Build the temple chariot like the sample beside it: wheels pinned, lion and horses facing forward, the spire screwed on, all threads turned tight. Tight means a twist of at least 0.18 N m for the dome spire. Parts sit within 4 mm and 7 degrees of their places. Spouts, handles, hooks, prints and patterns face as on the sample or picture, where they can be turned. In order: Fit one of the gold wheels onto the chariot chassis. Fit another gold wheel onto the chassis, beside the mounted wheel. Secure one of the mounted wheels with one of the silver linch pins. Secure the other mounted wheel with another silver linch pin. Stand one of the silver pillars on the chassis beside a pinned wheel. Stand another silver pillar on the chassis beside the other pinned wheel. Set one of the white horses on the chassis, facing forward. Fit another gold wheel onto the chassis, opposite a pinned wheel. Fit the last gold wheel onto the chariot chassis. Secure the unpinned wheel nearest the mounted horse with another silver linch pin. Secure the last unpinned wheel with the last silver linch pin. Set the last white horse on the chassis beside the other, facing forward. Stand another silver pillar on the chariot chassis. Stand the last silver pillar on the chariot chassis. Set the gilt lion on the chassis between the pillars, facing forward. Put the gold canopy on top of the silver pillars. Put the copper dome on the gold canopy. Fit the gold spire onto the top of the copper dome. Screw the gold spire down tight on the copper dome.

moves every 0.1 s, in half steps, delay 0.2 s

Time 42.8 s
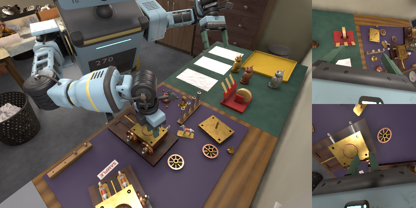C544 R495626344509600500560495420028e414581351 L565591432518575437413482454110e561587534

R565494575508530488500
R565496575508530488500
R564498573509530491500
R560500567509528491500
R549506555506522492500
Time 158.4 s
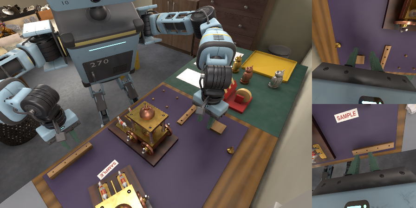C544 R419631333502600500435502424026e343582348 L542630354500600500435500576034e547562430

R560500522500490500500 L552500559502490501500 B505488477
R557500520500492500500e553494485 L549500559500490500500 B506488478
R555500520500492500500e548492487 L548500558500492500500 B505489479
R553500519500492500500 L548500552500492500500 B505490481
R547498518500492500500 L541500548500492500500 B504491482
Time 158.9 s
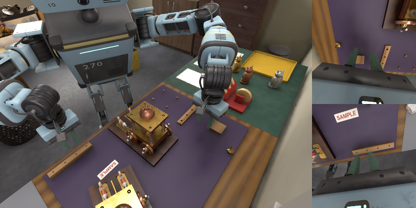C544 R419631333502600501435501424026e343582344 L542630354500600500435500576034e550559429

R540498514500494500500 L535500541500494500500 B504491484
R532500511500494498500 L529502535502496500500 B503493487
R527500510 L525500528502496500500 B503495490
R521500508500498500500 L518500520 B502496493
R511500504 L510500510500498500500 B501498496
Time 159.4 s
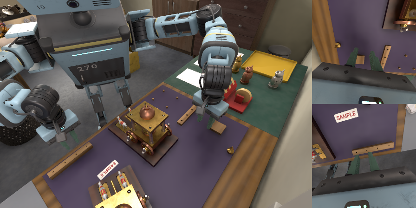C544 R419631333502600501436502423026e342582342 L542630354500600500435500576034e551560429

L503500505
R500500500
hold
hold
L498500498
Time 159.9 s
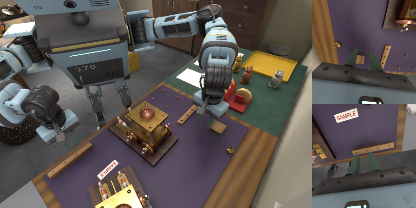C544 R419631333502600501435502424026e342582342 L542630354500600501435499576034e551560430

hold
hold
hold
L520498490500500500503
L541498477
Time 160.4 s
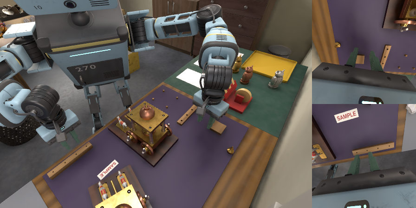C544 R419631333502600501435502424026e342582342 L542630354500600501435499576034e551560429

L559510467
L569526460
L573536459
L573542459
L564548465
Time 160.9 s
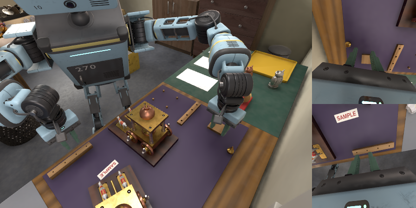C544 R419631333502600501435502424026e342582342 L555634346499600501435499576037e549564423

L552550471
L532546482
L514540490
L505524497
hold
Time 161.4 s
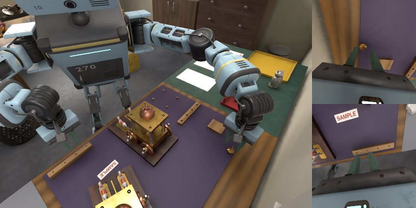C544 R419631333502600501435502424026e342582342 L569646339499600501435499576037e542576410

hold
hold
L500514500
L500530500
L500536500
L500532498
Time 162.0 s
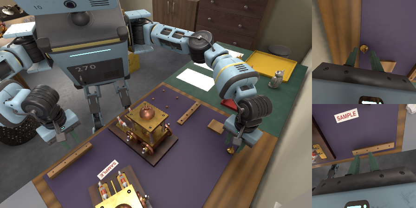C544 R419631333502600501435502424026e342582342 L569649339500600501435499576037e541578409

L500526500
L500518500
hold
L500502500
hold
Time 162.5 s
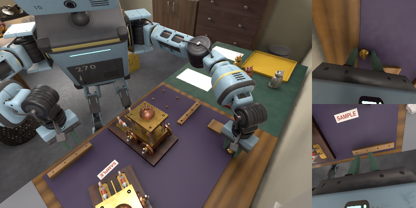C544 R419631333502600501435502424026e342582342 L569657339500600501435499576037e541583408

hold
L500500500500498500462
hold
hold
hold
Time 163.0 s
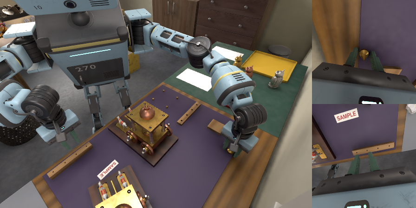C544 R419631333502600501435502424026e342582342 L569657339500600501435499576037e541583408

hold
hold
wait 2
L500498500
L500492500
L498482500
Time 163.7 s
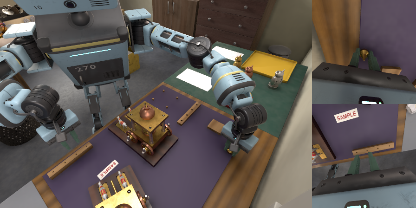C544 R419631333502600501435502424026e342582342 L569657339500600501435499576024e541583408

L481470503500504500500
L458460508500508500500
L437446512500508500500
Re500502500 L424438514500510500500e516438534
L416432514500512500500e511440529
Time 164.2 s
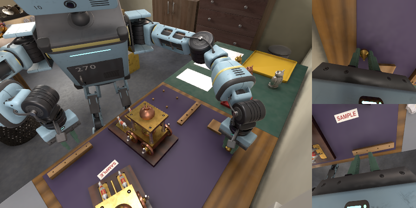C544 R419631333502600501435502424026e342582342 L565651339500600501437500578024e543577411

L416432514502512500500
L416432514502512502500
L416434514502510502500
L416432514500510500500
L416432514500512500500
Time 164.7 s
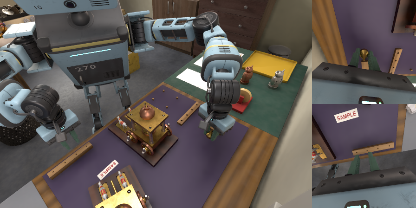C544 R419631333502600501435502424026e342582342 L543634343500600501445500584024e546563419

L415434516502512500500
L413434516502512502500e482458499
L414436514500512502500
L413436516500512500500
L411438516502512500500e476472487
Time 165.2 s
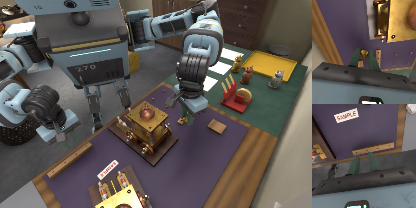C544 R419631333502600501435502424026e342582342 L520615348500600501454499589024e544552421

L411442516502510502500e477480483
L413452516500510502500e477482483
L420466515500510500500
L441492511500508500500
L464512505
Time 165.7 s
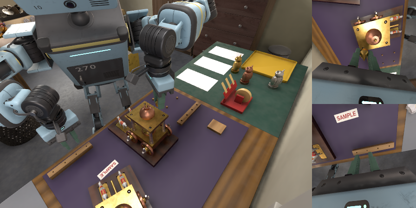C544 R419631333502600501435502424026e342582342 L496600352500600501464499593024e537544418

L485516501
hold
hold
hold
L500504500
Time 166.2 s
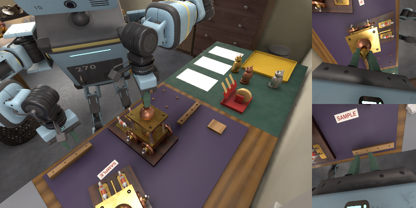C544 R419631333502600501435502424026e342582342 L488600354500600501467499594024e534543415

L500508500
L500510500
L500510500
L502512500
L502512500
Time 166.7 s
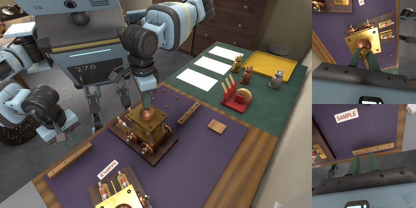C544 R419631333502600501435502424026e342582342 L487602354500600501467499594024e535544415

L500508500
hold
hold
R518492503510502488504 L500504500500546500500
R535482507519504475500 L500504500500592500500
R544484506524506470500 L500504500500608500500
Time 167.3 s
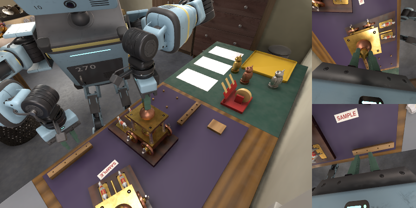C544 R419631333502600501435502424026e342582342 L488603354500600501467499594024e535545415

R548488507524506470500 L500504500500610500500e505516495
R549490507526506470500 L500504500500612500500
R549490507526504470500 L500504500500612500500
R549490507524504470500 L500504500500610500500
R549490507524504470500 L500504500500610500500e505518495
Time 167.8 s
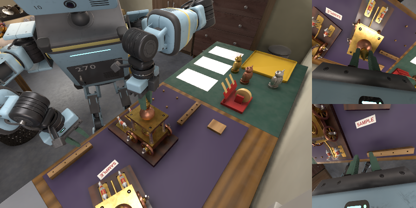C544 R431627335528594521436534431030e342588342 L487603354500600501557499582024e537550413

R548488507526506472500 L500504500500612500500
R548488507526504472500 L500504500500612500500
R548490507526504470500e514534503 L502504500500612502500e503514494
R548488505526504470500 L502504500500610502500
R548486505526504472500 L500504500500610500500
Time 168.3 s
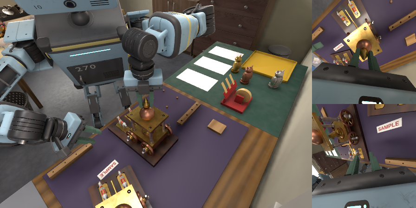C544 R444624337552576539447565445030e345597343 L487603354500600501600500494024e538555411

R548486507528504473500 L500504500500612500500
R546488507528504473500 L500504500500612500500
R546488507526502472500 L500504500500612500500e499512494
R546486505526502472500 L502504500500610500500
R544486504528502473500 L502504500500610500500
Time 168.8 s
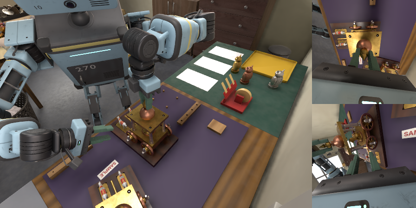C544 R457620339570548553466588466030e351608344 L487603354500600501547501412024e539559410

R544488506528502473500 L500504500500612500500
R543488508526502472500 L500504500500612500500e501512496
R543488510525502474500 L500504500500612500500
R537490511520500479500 L502504500500610500500
R521496508512500488500 L502504500500610500500e499510496
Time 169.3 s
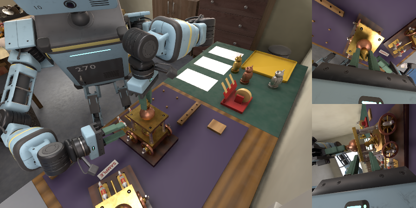C544 R469617340579514560490599490030e361620349 L487603354500600501449501414024e539563409

L500504500500612500500
R500500500 L500504500502612500500
L502504500502612500500
L502504500500612502500e500508498
L502504500500604502500
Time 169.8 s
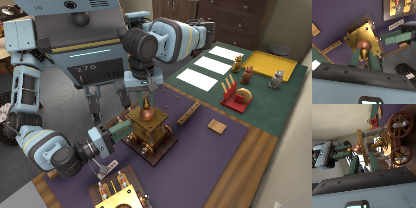C544 R473616342580500560500600500030e367624352 L487603354500600501400500499024e539566408

L502504500500566500500
hold
hold
hold
L502504500500502500512
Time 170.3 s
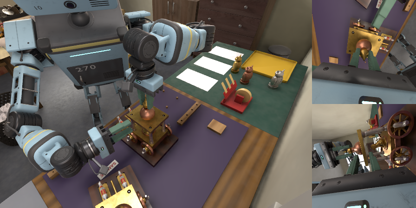C544 R473616342580500560500600500030e367624352 L487603354500600501423499563024e539568408

hold
hold
hold
R504500503 L498498500500490498500
R511502508e504494499 L498496500500476498500
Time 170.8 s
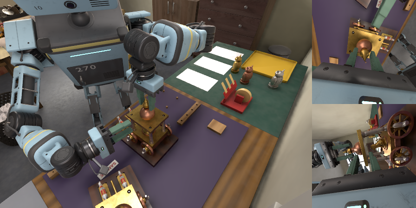C544 R474616342580500560500600500030e367624352 L488604354500600501423499564036e539568408

R518502514 L500496500500450500500
R520500514 L500498500500420500500
R519502516 L500500500500402500500
R519500516 L500500500500396500500e499484504
R516500513 L500500500500394500500
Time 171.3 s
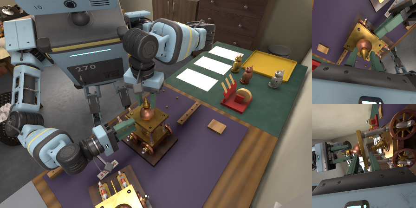C544 R477616344580500560500600500030e368624352 L487603354500600501403500523036e539567408

R513500509 L500498500500394500500
R507500505 L500500500500394500500
R504500503 L500500500500394500500
L500500500500394500500e499486504
L500500500500394500500
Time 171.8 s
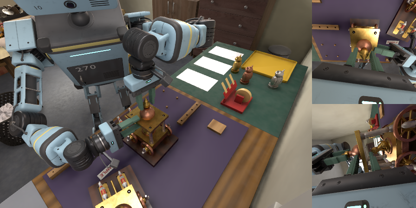C544 R481616347580500560500600500030e371624353 L488603354500600501427501431036e539564409

L500500500500396500500
L500500500500394500500e499482506
L500498500500394500500
L500500500500394500500
L500502500500396500500
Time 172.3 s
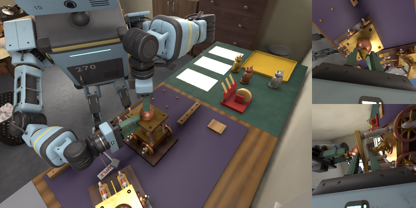C544 R481616347580500560500600500030e371624353 L488603354500600501517501402036e539560410

L500500500500396500500e497484504
L500498500500394500500
L498498500500394500500
L500502500502394500500e495484503
L500500500502394500500
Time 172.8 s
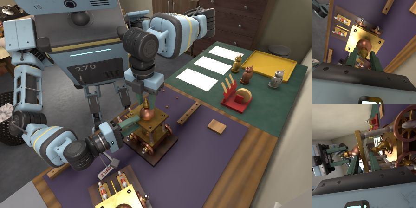C544 R481616347580500560500600500030e371624353 L488603354500600501592500460036e539557411

L500498500500394498500
L500500500500396498500
L500500500500396500500e495480505
L500500500500394500500
L498498500500394500500
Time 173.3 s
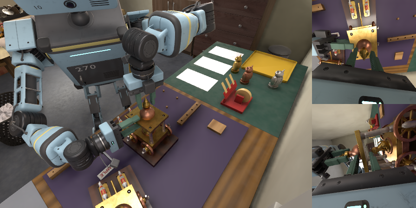C544 R481616347580500560500600500030e371624353 L488603354500600501584499554036e537553412

L498500500500394500500
L500500500500394500500e491476506
L500500500500394500500
L500500500500396498500
L500500500502396500500
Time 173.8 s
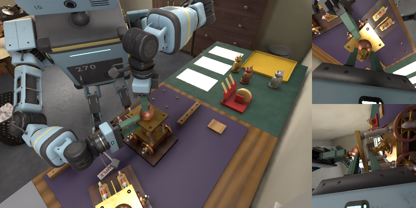C544 R481616347580500560500600500030e371624353 L488603354500600501500499600036e536547414

L500500500500418500500
L500500500500460500500
L500500500500490500500
L500500500
hold
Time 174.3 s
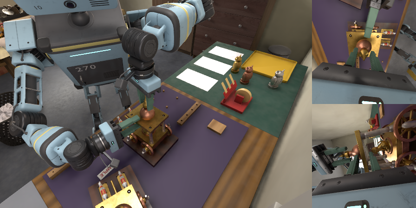C544 R481616347580500560500600500030e371624353 L487603354500600501438499579036e534543415

R500500500500500500470 L500500500500500500464
hold
hold
hold
hold
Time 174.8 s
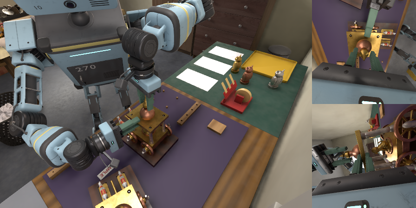C544 R481616347580500560500600500011e371624353 L488603354500600501438499579036e534543415

hold
hold
hold
L500500500500510500500
L500502500500524500500
L500502500500550500500e502506498
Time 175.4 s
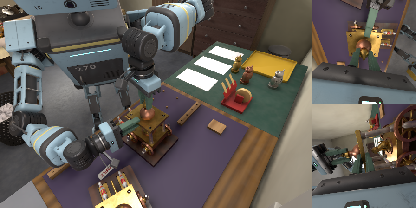C544 R481616347580500560500600500011e371624353 L487603354500600501438499579024e534543415

L500502500500580500500
L500502500500598500500
L502502500500604500500
L502502500500606500500e507518495
L502502500500606500500
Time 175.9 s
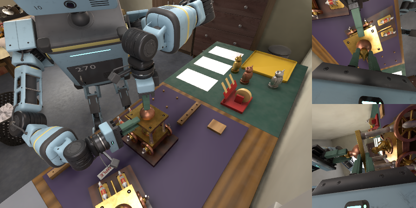C544 R481616347580500560500600500011e371624353 L487603354500600501490499599024e535546414

L500502498500606500500
L500502498500606500500
L500502498500606502500e505514497
L502502498500606502500
L500502498500606500500
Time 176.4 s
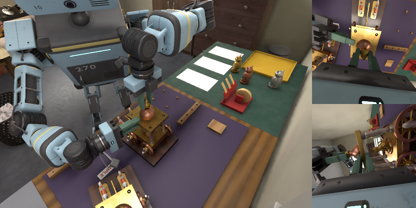C544 R481616347580500560500600500011e371624353 L487603354500600501577499563024e537552412

L500502498500606500500
L500502498500606502500
L500502498500604502500e504512499
L500502498500606502500
L500502500500606502500
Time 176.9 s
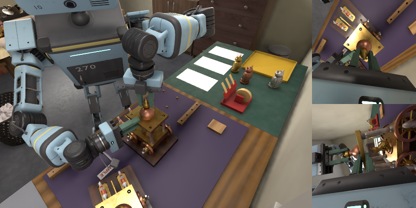C544 R481616347580500560500600500011e371624353 L488603354500600501595500470024e538556411

L500502500500604502500
L500502500500606502500e501512496
L500502500500606502500
L500502500500606502500
L500502500500606500500
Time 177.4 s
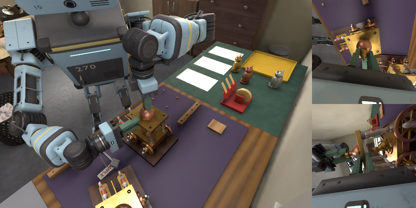C544 R481616347580500560500600500011e371624353 L488603354500600501528501404024e539560410

L500502500500606500500e499508496
L500502500500606500500
L500502500500606500500
L500502500500606500500
L500502500500606502500e502512498
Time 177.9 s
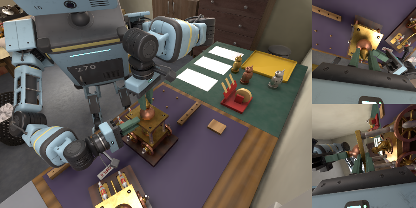C544 R481616347580500560500600500011e371624353 L487603354500600501435501424024e539563409

L500502500500606502500
L502502502500606500500
L502502502500606500500
L502502500500606500500e498504498
L502502500502582500500
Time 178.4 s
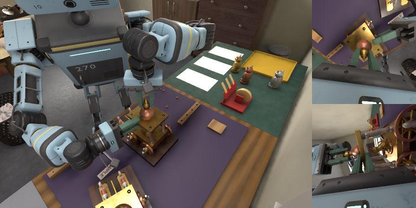C544 R481616347580500560500600500011e371624353 L487603354500600501401500512024e539567408

L502502500502538500500
L502502500500510500500
hold
hold
L502502500500500500512
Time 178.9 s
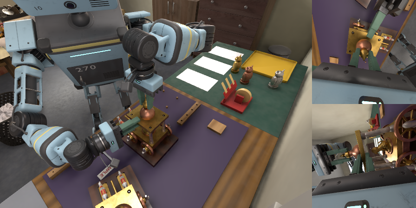C544 R481616347580500560500600500011e371625353 L487603354500600501423499564024e539568408

hold
hold
hold
L500498500500490500500
L500498500500474500500
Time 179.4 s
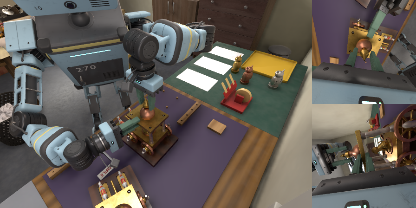C544 R481616347580500560500600500011e371625353 L488604354500600501424499564036e539568408

L500498500500450500500
L500498500500420500500
L500500500500402500500
L500500498500396500500e501488504
L500500498502394500500
